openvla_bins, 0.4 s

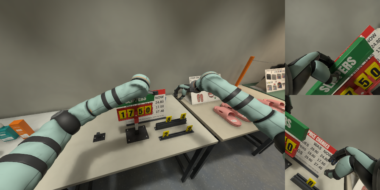R 215 14 583, -25 76 60, -24 -65 72, 22, tips 12 22 105, 20 57 105, 6 57 105. L -41 13 552, -8 67 74, 27 73 -63, 15, tips 13 -24 104, 20 -52 105, 6 -51 105. Base. Camera 627, 0 -85 -52

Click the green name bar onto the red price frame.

128 128 128 128 128 128 72 128 128 128 128 128 128 128 128 128 128 129 128 128 128 128 2 128 128 128 128 128 128 128 128 128 128 128 128
